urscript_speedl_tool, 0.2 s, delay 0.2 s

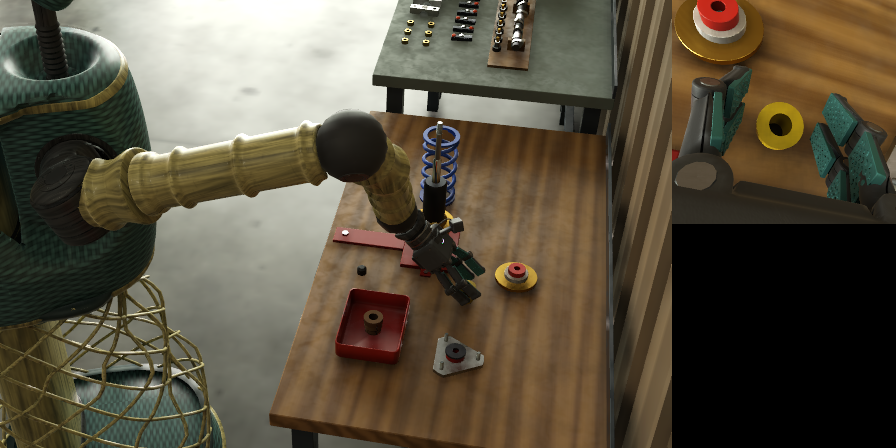R 278 1441 1589, 69 71 -16, -23 0 -97, 66. Base. Camera 1490, 0 63 78, 100 0 0

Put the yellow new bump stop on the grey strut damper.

speedl(in_tool([0.000, 0.000, 0.000, 0.00, 0.00, 0.00]), a=5)
rq_move(196)
set_base([0.000, 0.000, 0.00])
